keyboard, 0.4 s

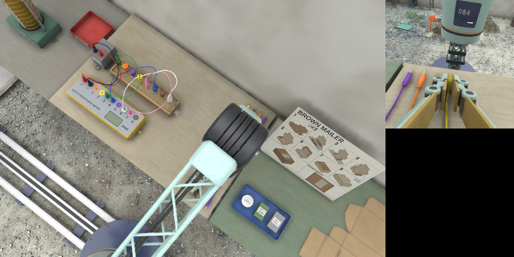R 117 1249 76, -48 58 -66, -81 0 58, 11. Camera 1282, 9 96 26, 100 -9 0

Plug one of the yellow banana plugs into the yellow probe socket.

> d6 r81 w33 i5 l3 x11
